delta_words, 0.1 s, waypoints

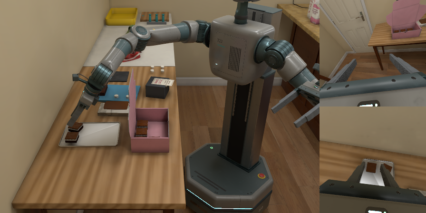R -384 776 1215, -57 82 1, 0 0 100, 59. L 467 661 1048, -80 50 -32, -28 15 95, 128. Base. Camera 1708, 0 51 86, 100 1 0

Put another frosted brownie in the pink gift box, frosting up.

R left 5 down 18 near 1 tipaway 0 L away 1 tipaway 0 B500500501
